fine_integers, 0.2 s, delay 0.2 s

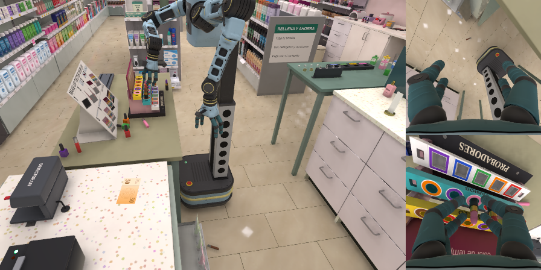R 358 38 1042, 24 10 -96, -38 92 0, 25, tips 18 -21 131, 19 20 131, -19 20 131, -19 -21 131. L 85 478 985, 0 0 -100, 64 -77 0, 100, tips 18 58 131, 19 -58 131, -19 -57 131, -19 58 131. Base. Camera 286 1383 1610, -15 -80 -58, -99 17 3
35791,3809,104209,-5601,28252,789,2525,1849,-2099,13104,1857,2046,13118,-1857,2045,13094,-1857,-2053,13098,8504,47756,98544,29521,10719,-83,9950,1826,5818,13130,1857,-5752,13099,-1857,-5749,13131,-1857,5780,13111,0,0,0

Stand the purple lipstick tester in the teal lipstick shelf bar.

31460,-957,109932,-3209,30076,1246,2683,1849,-2188,13102,1857,2145,13115,-1857,2080,13089,-1857,-2180,13115,8505,47749,98553,29521,10718,-82,9977,1831,5833,13127,1857,-5782,13093,-1857,-5779,13124,-1857,5772,13078,2,-7,-4
